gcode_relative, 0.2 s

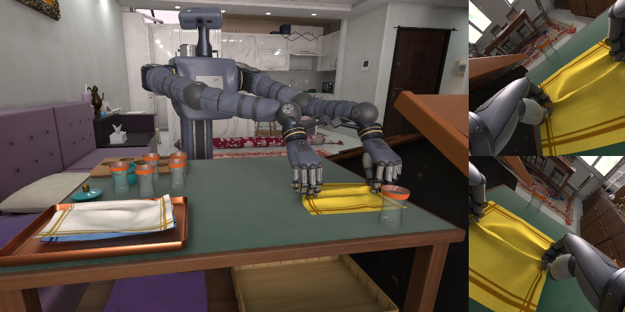R 733 62 20, 4 9 -100, 96 -27 2, 0, tips 16 46 121, 21 58 125, 4 53 123, -12 52 122, -28 55 109. L 783 237 18, 1 -4 -100, -96 27 -2, 0, tips 16 -42 122, 20 -56 125, 4 -54 124, -12 -52 121, -28 -54 109. Base. Camera 1234 -391 286, -88 40 -26, 41 91 0

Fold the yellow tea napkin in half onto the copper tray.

T1 G91 G1 X-0.7 Y-2.4 Z8.5 A0.0 B-0.2 C0.0 S0.0
T2 G91 G1 X-0.3 Y-2.4 Z7.9
